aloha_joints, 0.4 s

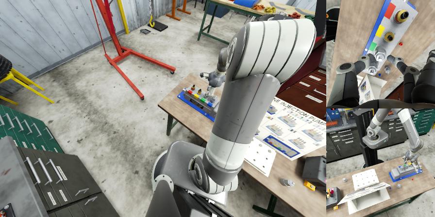R joints -26 26 -26 106 -2 60 -27, 576 44 194, 0 0 -100, 100 7 0, 36, tips 0 -31 176, 30 125 156, 0 29 178, -30 125 157. Torso joints 818. Base. Camera 2 180 820, 46 17 -87, 35 -94 0
[-0.456, 0.447, -0.453, 1.856, -0.039, 1.045, -0.464, 0.24, 0.000, -0.031, 0.176, 0.030, 0.125, 0.156, 0.000, 0.029, 0.178, -0.030, 0.125, 0.157, 0.818, 0.000, 0.000, 0.000]

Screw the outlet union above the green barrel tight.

[-0.375, 0.442, -0.353, 1.863, -0.080, 1.015, -0.819, 0.23, 0.000, -0.029, 0.176, 0.030, 0.125, 0.157, 0.000, 0.027, 0.178, -0.030, 0.125, 0.157, 0.818, 0.000, 0.000, 0.000]
